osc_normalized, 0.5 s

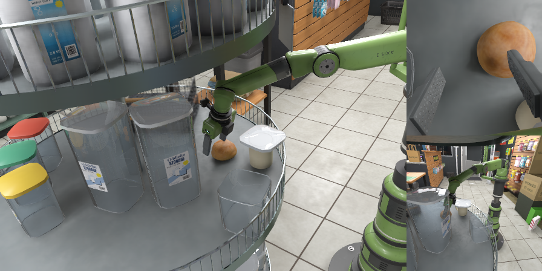R 632 -124 78, 17 -29 -94, -73 -68 8, 77. Camera 700 801 716, -3 -84 -54, -99 10 -10

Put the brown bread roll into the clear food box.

[-0.022, -0.160, -0.027, 0.071, 0.119, 0.550, -1.00]
